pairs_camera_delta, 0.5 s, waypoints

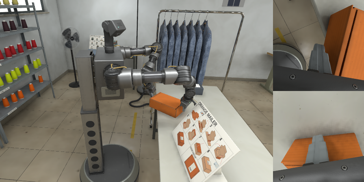R 378 150 1349, -2 74 68, -67 49 -56, 0. L 142 54 1535, 34 78 53, 75 12 -66, 0. Base. Camera 795, 2 -89 -45

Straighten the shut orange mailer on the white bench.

R: position x=-12 y=+12 z=+17 rotation rx=+0.1 ry=+0.3 rz=-0.1 | L: position x=+7 y=+22 z=-7 rotation rx=+0.0 ry=+0.1 rz=+0.0 | base forward=+0 left=+0 turn_left=+0.0
